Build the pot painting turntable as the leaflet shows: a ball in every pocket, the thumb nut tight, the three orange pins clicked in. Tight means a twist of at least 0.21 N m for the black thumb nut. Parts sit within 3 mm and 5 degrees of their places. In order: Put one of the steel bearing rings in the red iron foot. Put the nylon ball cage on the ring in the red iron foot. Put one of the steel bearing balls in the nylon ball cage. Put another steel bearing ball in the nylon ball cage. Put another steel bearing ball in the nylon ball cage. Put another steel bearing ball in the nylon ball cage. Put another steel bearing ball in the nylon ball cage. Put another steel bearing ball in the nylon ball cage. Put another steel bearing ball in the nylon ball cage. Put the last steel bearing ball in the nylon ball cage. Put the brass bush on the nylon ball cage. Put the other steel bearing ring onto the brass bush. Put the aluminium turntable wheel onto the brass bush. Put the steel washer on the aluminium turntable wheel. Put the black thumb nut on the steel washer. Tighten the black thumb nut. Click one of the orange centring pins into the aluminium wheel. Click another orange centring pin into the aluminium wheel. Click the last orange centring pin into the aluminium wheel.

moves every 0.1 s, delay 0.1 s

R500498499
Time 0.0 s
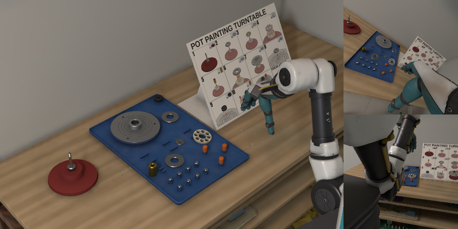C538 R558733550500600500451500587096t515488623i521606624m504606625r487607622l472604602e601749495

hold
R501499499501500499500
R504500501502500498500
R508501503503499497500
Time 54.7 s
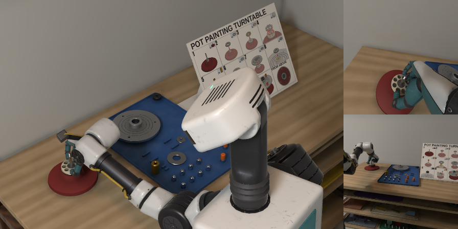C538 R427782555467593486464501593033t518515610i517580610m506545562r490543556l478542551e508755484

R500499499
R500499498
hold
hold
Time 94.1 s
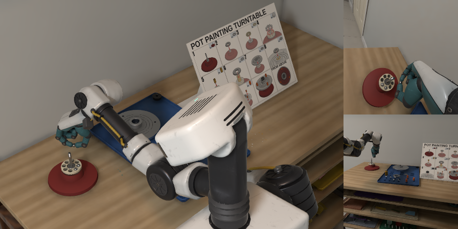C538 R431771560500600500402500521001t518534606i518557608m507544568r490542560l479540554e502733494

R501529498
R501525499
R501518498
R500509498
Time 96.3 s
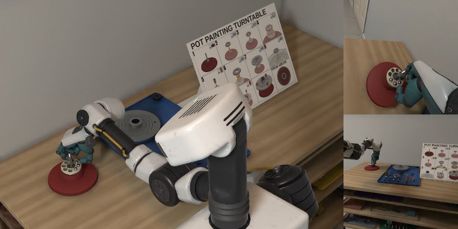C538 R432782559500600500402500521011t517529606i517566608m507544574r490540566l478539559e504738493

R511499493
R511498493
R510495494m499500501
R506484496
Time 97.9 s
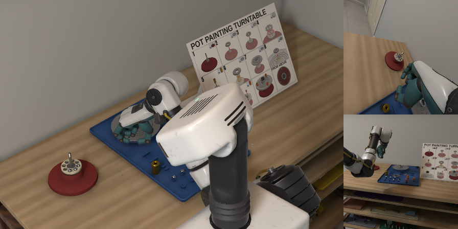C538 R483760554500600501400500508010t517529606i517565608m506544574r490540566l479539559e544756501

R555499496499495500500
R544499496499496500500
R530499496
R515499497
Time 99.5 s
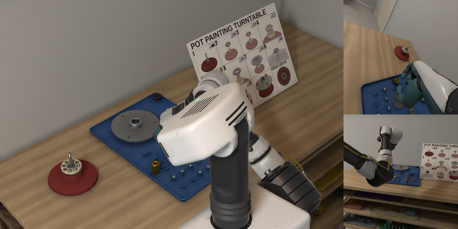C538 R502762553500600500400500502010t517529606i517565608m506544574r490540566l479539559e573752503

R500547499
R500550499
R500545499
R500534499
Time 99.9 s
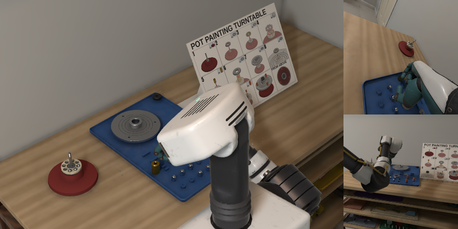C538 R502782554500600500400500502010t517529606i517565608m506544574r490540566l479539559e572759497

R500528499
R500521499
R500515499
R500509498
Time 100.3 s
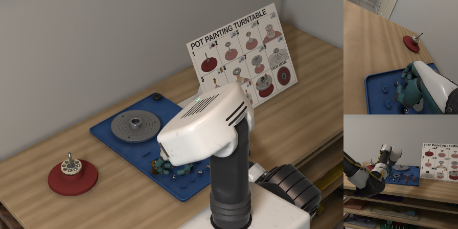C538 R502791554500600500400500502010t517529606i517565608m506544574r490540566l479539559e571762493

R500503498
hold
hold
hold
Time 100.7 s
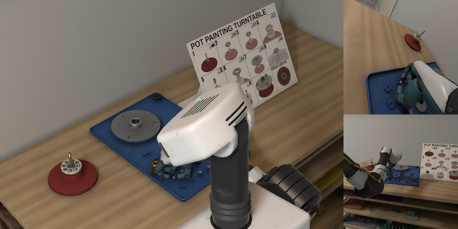C538 R502793553500600500400500502010t517529606i517565608m506544574r490540566l479539559e571762493

Rt500505500i500495500
hold
hold
Ri500495500
Ri500495500
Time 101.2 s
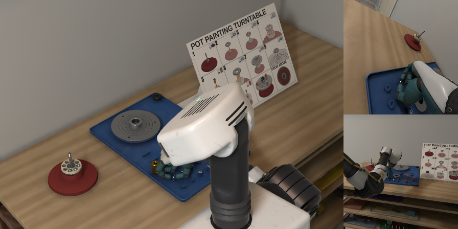C538 R502793553500600500400500502002t517534606i518560608m506544574r490540566l479539559e571762493

Rt500501500i500495500
Rt500498500i500499499
Rt501500499i501497498m500500499r500500499l500500499
Rt501502498i501496497m500500497r500500497l500500497
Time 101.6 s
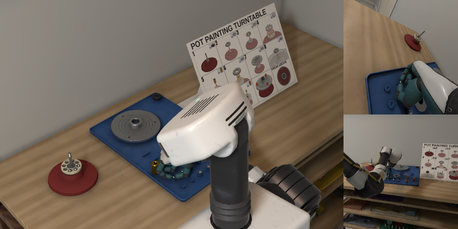C538 R502793553500600500400500502002t518533606i519558608m506543574r490540565l479539559e571762493

hold
Rt500503499i500497499m500500497r500500497
Rm500500497r500500497l501500498
Rm500500497l501501498
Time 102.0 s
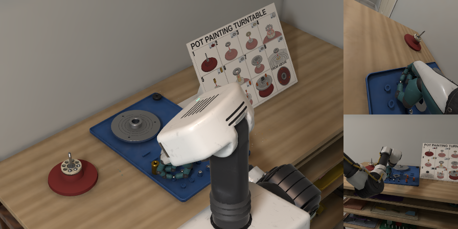C538 R502793553500600500400500502001t518534606i519557607m506544570r490540562l479539556e571762493

Ri501496499m500500497r500500497l500501498
R500491499m500500497r500501498l500501498
R500479499
R499464499
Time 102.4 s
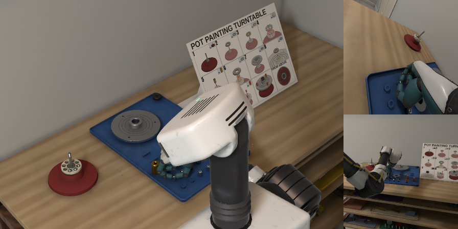C538 R502790553500600500400500502001t518535606i519556608m506544567r490540559l479541554e572761494

R497453499500501500500t500503499m500501499r500501499l500500499
R487449500500502500500
R473452501500504500500
R458464503500505500500
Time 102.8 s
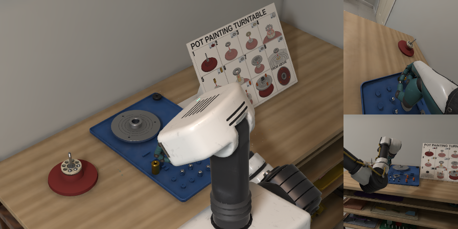C538 R495770554500600500400500506001t518534606i519556608m506545566r490541559l478541553e566758499

R448479504500505500500
R443491504500504500500
R441496503500504499500
R440497503501504499500
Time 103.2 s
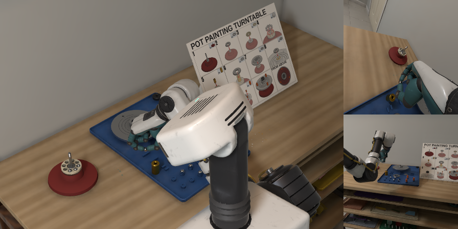C538 R476767556500600499401500511001t517535606i519556608m506545566r490541559l478541553e537757498

R440498504501504500500
R441499504501504500500
R441499505501504500500
R441499504502503500500
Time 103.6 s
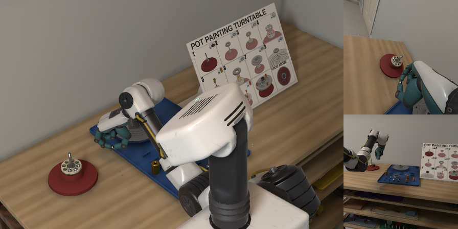C538 R450767558501600499401501517001t517535606i519556608m506545566r490541559l478541553e515748495

R442498504502504501500
R451499503
R462499503501503501500
R478499502501502500500
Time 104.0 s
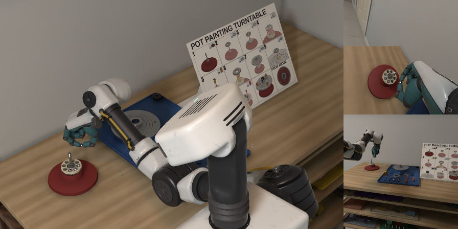C538 R433767559500600499402501520001t517535606i519556608m506545566r490541559l478541553e502734494

R491499501
hold
hold
hold
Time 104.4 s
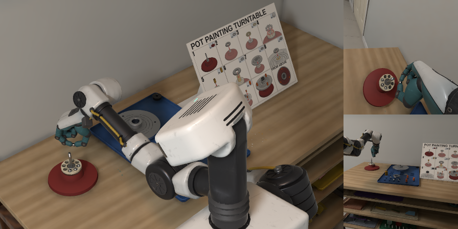C538 R430767560500600500402500521001t517535606i519556608m506545566r490541559l478541553e501731495

hold
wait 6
R501509498
R501520498
R501529498
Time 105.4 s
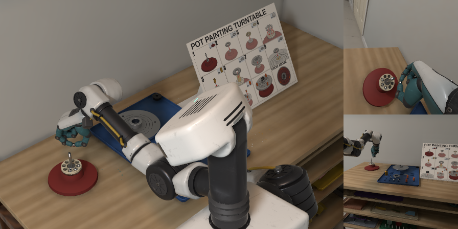C538 R431771560500600500402500521001t517535606i519556608m506545566r490541559l478541553e502733494

R500529499
R501525499
R501518499
R500509498
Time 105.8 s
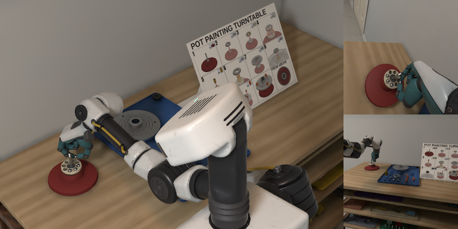C538 R431781560500600500402500521001t517535606i519556608m506545566r490541559l478541553e502734494

R500503498
hold
hold
Rt500501500i500498499
Rt500499500i500499500
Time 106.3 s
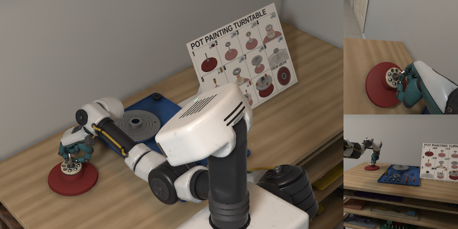C538 R431782560500600500402500521001t517534606i519556608m506545566r490541559l478541553e502735494

Rt500498500i500502500
Rt500496500i500505500
Rt500493500i499509500m500500502r500500502l500500502
Rt500495500i499509500m500499505r500498503l501498503
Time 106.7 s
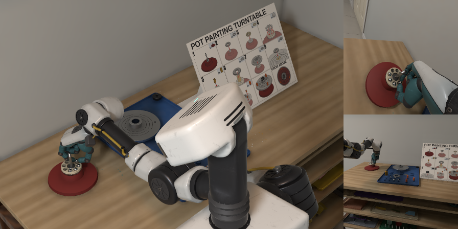C538 R431782560500600500402500521005t517531606i519559608m506545566r490541559l478541553e502735494

Rt500499500i498508500m500499506r500498503
Rm500500505r500498503l501498503
Rm500500504r500500502l500500502
Rr500500502l500500502
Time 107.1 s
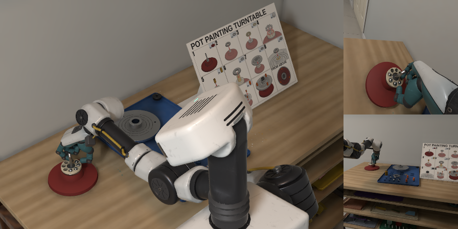C538 R431782560500600500402500521012t517529606i517568607m506544572r491539562l479538557e502735494

R502498497i500499500r500500502
R506498495l500500502
R510498494i500497500r500500502
R511498494
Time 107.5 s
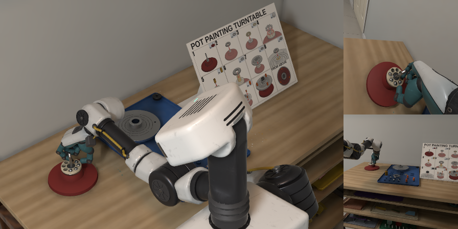C538 R432782559500600500402500521012t517529606i517568608m506543574r491539565l479538559e504738493

R511498493i500497500r499501501
R511498492i500497500
R509492494
R505481497i500499500
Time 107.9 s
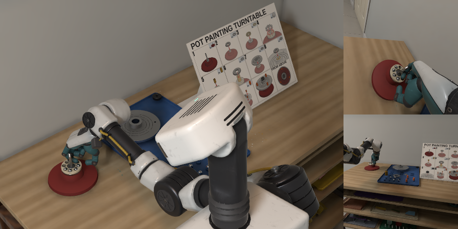C538 R437782557500600500402500521010t517529606i517565608m506543574r490540566l479539559e507744490

R505468498
R509455499
R520453499500499500500
R534458500500498500500
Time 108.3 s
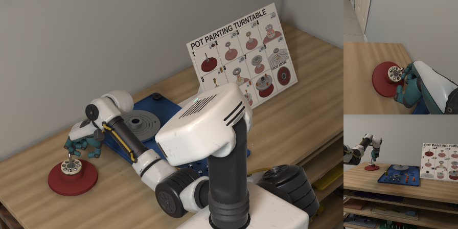C538 R439769557500600500402500521010t517529606i517565608m506543574r490540566l479539559e507743492

R547473500500497500500
R554486500499496500500
R557494500499495500500
R558497500499496499500
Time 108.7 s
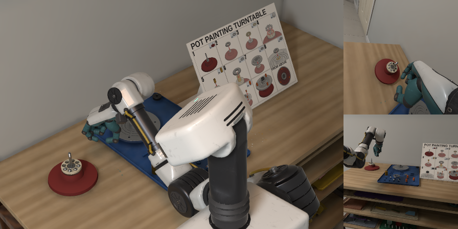C538 R457760557499600501401499517010t517529606i517565608m506543574r490540566l479539559e520750497

R558499499499496499500
R559499499499496500500
R558499499500496500500
R559499500500496500500
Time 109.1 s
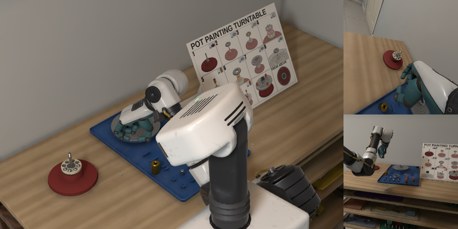C538 R480760558500600501401500511010t517529606i517565608m506543574r490540566l479539559e544755502

R559499500499496500500
R558499500499496500500
R557498500499496500500
R556498500499496500500
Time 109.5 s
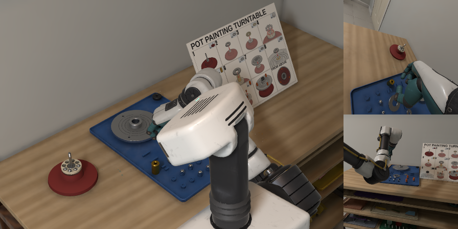C538 R503760558500600501400500506010t517529606i517565608m506543574r490540566l479539559e576748506

R549498500499497500500
R538498499500498500500
R523498499500498500500
R510498499
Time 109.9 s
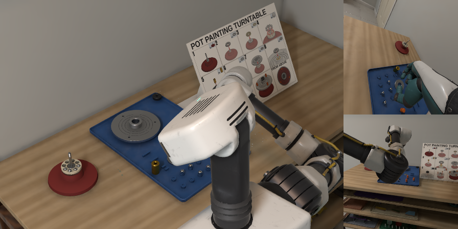C538 R520760558500600501400500502010t517529606i517565608m506543574r490540566l479539559e599732506

hold
hold
hold
hold
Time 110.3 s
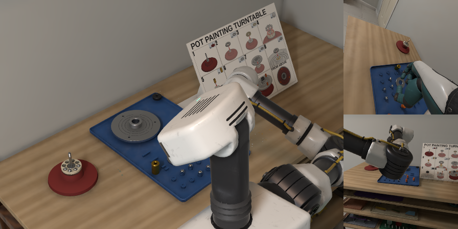C538 R522760558500600500400500501010t517529606i517565608m506543574r490540566l479539559e600731506

hold
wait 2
R500511499
R500525499
R499542499
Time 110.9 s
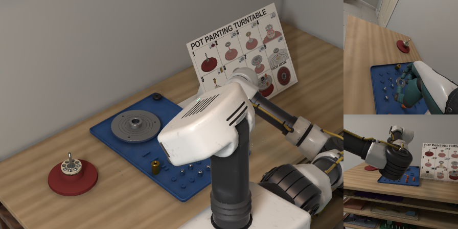C538 R522765558500600500400500501010t517529606i517565608m506543574r490540566l479539559e600733505

R499549499
R499549498
R500540499
R500531499
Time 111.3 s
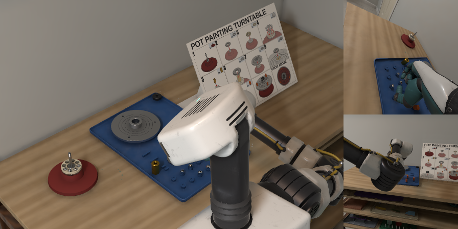C538 R521783558500600500400500501010t517529606i517565608m506543574r490540566l479539559e595745500

R500525499
R500519498
R500513499
R500506499
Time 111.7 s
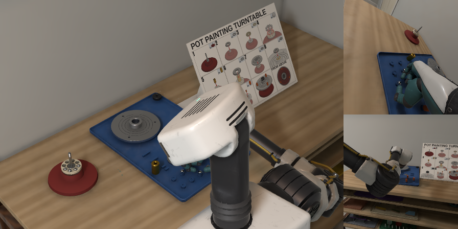C538 R521792558500600500400500501010t517529606i517565608m506543574r490540566l479539559e593749497

R500501499
hold
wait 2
Rt500505500i501495500
hold
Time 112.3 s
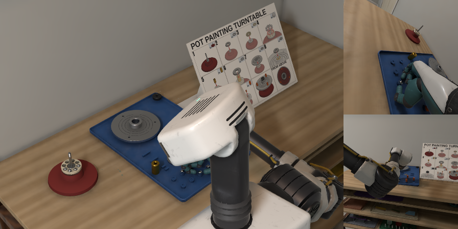C538 R521793558500600500400500501007t517531606i518563608m506543574r490540566l479539559e592750497

Ri501495500
Rt500502500i500495500
Ri500495500
Rt500497500i500495500
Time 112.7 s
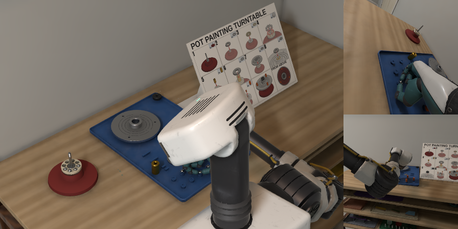C538 R521793558500600500400500501002t517534607i518559609m506543574r490540566l479539559e592750497

Rt500499499i500498498
Rt501502498i501497497m500500497r500500497l500501498
Ri501497497l501500497
Rt500503499i501495498m500500497l501500497
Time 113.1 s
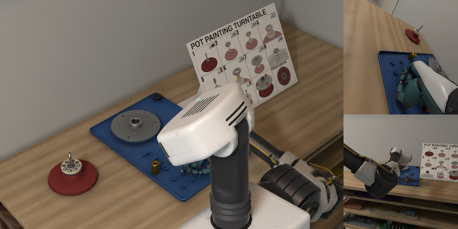C538 R521793559500600500400500501002t518534605i518558608m506544572r490540564l479539558e592750497

Rm500500497r500500497l501501497
Rm500500497l500500498
Rm500500497r500500497l500500498
R500497498m500500497r500501498l500501498
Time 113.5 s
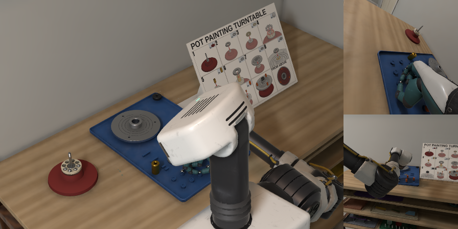C538 R521793559500600500400500501001t518534605i518558609m506544568r490540561l479539555e592750497

R500487498r500501498
R500474499m500501498
R499459499500501500500t500502500i501495498r500501499
R495452499
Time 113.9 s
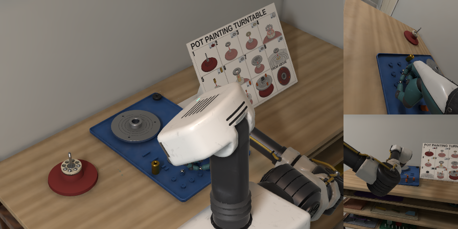C538 R521785558500600500400500502001t518534606i519556608m506544565r490541559l479541553e595746499

R484450499500503501500r500501499l500500499
R471456500500504501500t500503499r500501499
R457468500500504500500
R448482500500503500500
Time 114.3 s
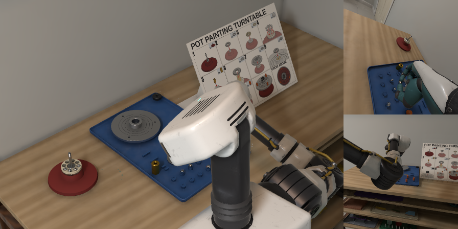C538 R509768559500600500400500507001t517534607i519556608m506545565r490542558l478541553e585747503

R442492500500503500500
R441496499500503500500
R442498499500503499500
R443498499501503499500t501504498i500497498
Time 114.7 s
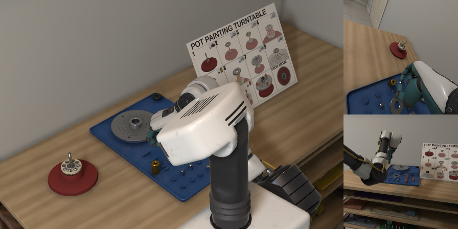C538 R486767559500600499401500511001t517534607i519556608m506545565r490542558l478541552e552756502

R442498499501503500500
R442498499501503500500
R442499499501503500500
R442499500501503500500
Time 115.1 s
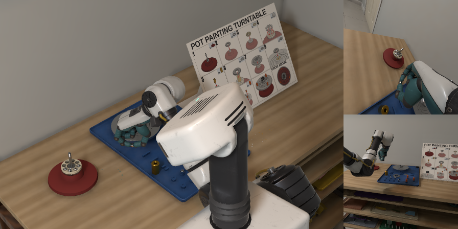C538 R464767559500600499401500515001t518534606i519556608m506545565r490542558l478541552e527752498

R443499500501503500500
R443498500501503500500
R443498500501503500500
R447499500501503500500
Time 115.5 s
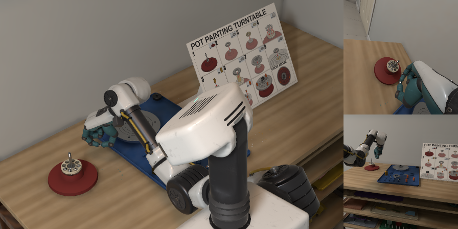C538 R444767559501600499402501518001t518534606i519556608m506545565r490542558l478541552e509741495

R457499500501503501500
R470499500
R485499501502502501500
hold
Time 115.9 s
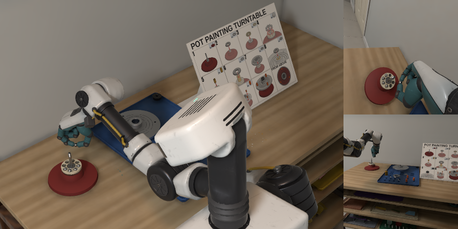C538 R431767560500600499402500520001t518534606i519556608m506545565r490542558l478541552e501731495

R500499499
hold
hold
hold
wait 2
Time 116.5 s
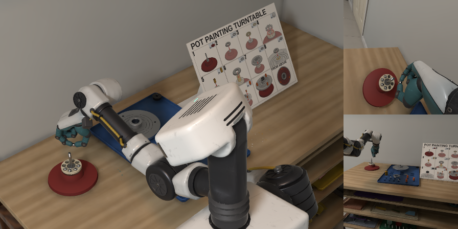C538 R430767560500600500402500521001t518534606i519556608m506545565r490542558l478541552e501732494

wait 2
R501504498500504500500
R502511498500507500500
R502519497500507500500
R502521498500504500500
R501523498500502500500
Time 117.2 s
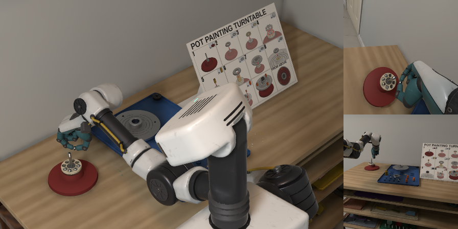C538 R431772560500600500404500528001t518534606i519556608m506545565r490542558l478541552e502736492

R501521499
R500519499
R500514499
hold
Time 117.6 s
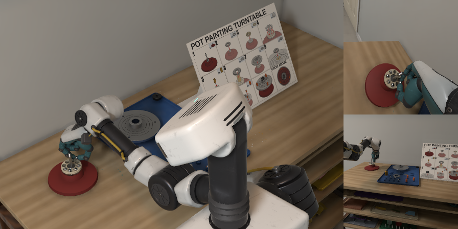C538 R431781560500600500404500529001t518534606i519556608m506545565r490542558l478541552e503737492

R501501498
hold
hold
hold
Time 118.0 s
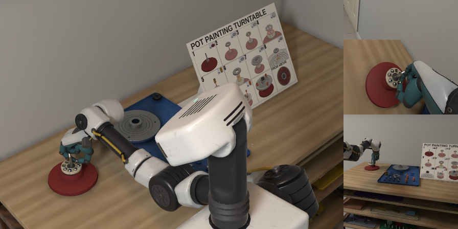C538 R431782560500600500404500529001t518534606i519556608m506545565r490542558l478541552e503738491

Rt500502499i500498500
Rt500500501i500499500
Rt500498500i500502500
Rt500495501i499504500
Rt500493500i499509499m500500502r500500502l500500502
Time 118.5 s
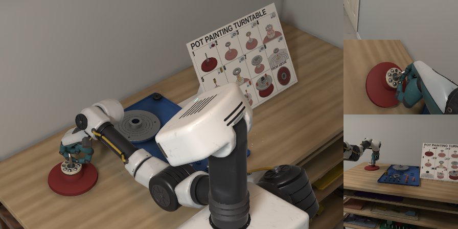C538 R431782560500600500404500529004t518532607i518558608m506545565r490542558l478541552e503738491

Ri499510500m500501503r500499505l500499504
Rt500495500i499508500m500499506r500500504
R500498499t500498499i500502500m500499506r500500503l500500503
Rt500501499m500499506r500499504l501499504
